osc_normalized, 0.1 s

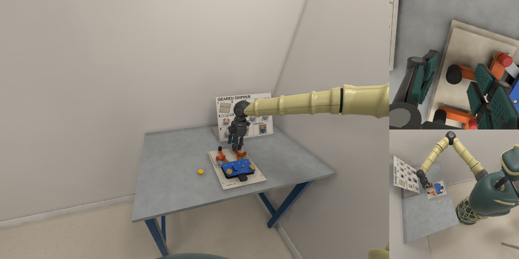R 738 -214 62, 0 0 -100, -97 -25 0, 54. Base. Camera 139 3 576, 82 3 -57, 4 -100 0

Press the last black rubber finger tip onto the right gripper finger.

[-0.011, -0.006, 0.062, 0.000, 0.000, 0.000, 0.04, 0.000, 0.000, 0.000]
